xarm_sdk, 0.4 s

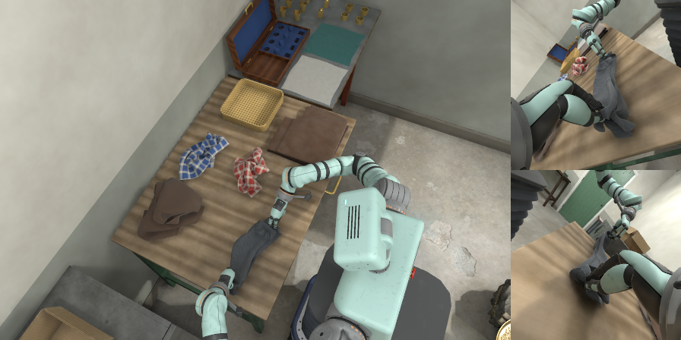R 412 -98 833, 4 30 -95, 14 94 30, 0, tips 14 34 105, 18 45 106, 4 41 107. L 450 169 882, 2 -9 -100, -25 96 -9, 0, tips 10 -31 105, 18 -41 105, 2 -41 105. Base. Camera 185 371 2148, 26 -43 -86, -89 -45 -5
right.set_servo_cartesian([411.6, -97.9, 833.4, 162.5, 0.0, 171.6])
right.set_gripper_position(0)
right.move_thumb(13.9, 34.1, 104.9)
right.move_index(18.2, 44.8, 106.3)
right.move_middle(3.7, 41.0, 106.8)
left.set_servo_cartesian([449.6, 169.2, 881.9, -174.9, 0.0, -165.6])
left.set_gripper_position(0)
left.move_thumb(10.0, -31.5, 105.0)
left.move_index(18.0, -41.4, 105.2)
left.move_middle(1.5, -41.1, 105.0)
base.move(0.0, 0.0, 0.0)

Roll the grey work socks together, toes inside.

right.set_servo_cartesian([413.9, -91.7, 842.2, 177.0, 0.0, 171.5])
right.move_thumb(16.9, 67.8, 85.8)
right.move_index(15.0, 19.7, 93.2)
right.move_middle(4.4, 27.0, 98.1)
left.set_servo_cartesian([449.5, 169.4, 881.9, -174.9, 0.0, -165.7])
left.move_thumb(17.7, -66.7, 85.4)
left.move_index(14.8, -18.2, 91.8)
left.move_middle(4.4, -32.2, 98.9)
base.move(-0.1, -0.1, 0.0)
